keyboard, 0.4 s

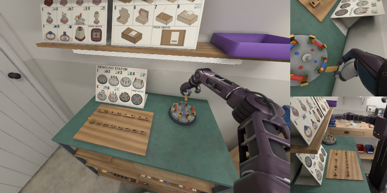R 285 421 529, 39 91 13, -79 25 56, 5, tips 12 26 104, 13 52 105, 6 37 56, -8 35 50, -18 34 45. Base. Head -7 39. Camera 1419, 0 63 77, 100 0 0

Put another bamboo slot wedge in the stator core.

> d12 f20 w3 e1 x5
